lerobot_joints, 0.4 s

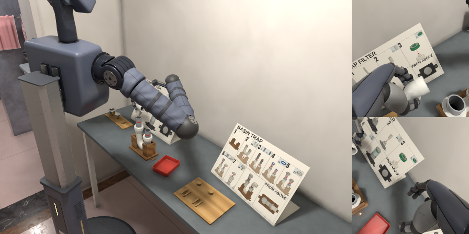R joints 7 58 -18 130 43 -80 37, 417 -282 293, -16 0 -99, 98 10 -16, 62, tips 15 9 124, 24 86 125, 6 85 125, -10 40 66, -21 39 59. L joints 38 25 -65 108 26 -66 52, 472 -20 235, -8 -20 -98, -93 37 0, 31, tips 15 -22 124, 24 -67 125, 6 -69 125, -10 -42 56, -22 -41 51. Torso joints 917. Base. Camera -703 -885 1001, 77 41 -50, 48 -87 3
{"right_j1.pos": 7.0, "right_j2.pos": 57.8, "right_j3.pos": -17.6, "right_j4.pos": 129.5, "right_j5.pos": 43.1, "right_j6.pos": -80.4, "right_j7.pos": 37.0, "right_grip.pos": 65, "right_thumb_x.pos": 15.3, "right_thumb_y.pos": 8.5, "right_thumb_z.pos": 124.4, "right_index_x.pos": 24.0, "right_index_y.pos": 85.6, "right_index_z.pos": 125.4, "right_middle_x.pos": 5.9, "right_middle_y.pos": 85.4, "right_middle_z.pos": 125.2, "right_ring_x.pos": -9.8, "right_ring_y.pos": 40.3, "right_ring_z.pos": 66.0, "right_little_x.pos": -21.4, "right_little_y.pos": 38.8, "right_little_z.pos": 59.4, "left_j1.pos": 37.9, "left_j2.pos": 25.5, "left_j3.pos": -64.6, "left_j4.pos": 107.8, "left_j5.pos": 25.9, "left_j6.pos": -66.4, "left_j7.pos": 52.2, "left_grip.pos": 32, "left_thumb_x.pos": 15.2, "left_thumb_y.pos": -22.1, "left_thumb_z.pos": 124.1, "left_index_x.pos": 24.0, "left_index_y.pos": -66.8, "left_index_z.pos": 125.0, "left_middle_x.pos": 5.8, "left_middle_y.pos": -68.6, "left_middle_z.pos": 125.0, "left_ring_x.pos": -10.3, "left_ring_y.pos": -42.0, "left_ring_z.pos": 56.4, "left_little_x.pos": -21.8, "left_little_y.pos": -41.1, "left_little_z.pos": 51.3, "t1.pos": 917.3, "forward.pos": 0.0, "left.pos": 0.0, "turn_left.pos": 0.0}

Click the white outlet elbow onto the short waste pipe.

{"right_j1.pos": 7.0, "right_j2.pos": 57.9, "right_j3.pos": -17.6, "right_j4.pos": 129.5, "right_j5.pos": 43.1, "right_j6.pos": -80.3, "right_j7.pos": 37.0, "right_grip.pos": 64, "right_thumb_x.pos": 15.6, "right_thumb_y.pos": 8.3, "right_thumb_z.pos": 124.4, "right_index_x.pos": 23.7, "right_index_y.pos": 86.4, "right_index_z.pos": 125.3, "right_middle_x.pos": 5.9, "right_middle_y.pos": 85.7, "right_middle_z.pos": 125.1, "right_ring_x.pos": -9.8, "right_ring_y.pos": 40.3, "right_ring_z.pos": 66.1, "right_little_x.pos": -21.1, "right_little_y.pos": 38.8, "right_little_z.pos": 59.1, "left_j1.pos": 37.3, "left_j2.pos": 14.3, "left_j3.pos": -68.5, "left_j4.pos": 113.1, "left_j5.pos": 17.1, "left_j6.pos": -80.6, "left_j7.pos": 60.0, "left_grip.pos": 17, "left_thumb_x.pos": 17.0, "left_thumb_y.pos": -41.8, "left_thumb_z.pos": 118.7, "left_index_x.pos": 22.7, "left_index_y.pos": -57.2, "left_index_z.pos": 122.3, "left_middle_x.pos": 5.9, "left_middle_y.pos": -57.9, "left_middle_z.pos": 121.4, "left_ring_x.pos": -10.5, "left_ring_y.pos": -42.2, "left_ring_z.pos": 56.2, "left_little_x.pos": -21.1, "left_little_y.pos": -40.3, "left_little_z.pos": 52.0, "t1.pos": 917.3, "forward.pos": 0.0, "left.pos": 0.0, "turn_left.pos": 0.0}
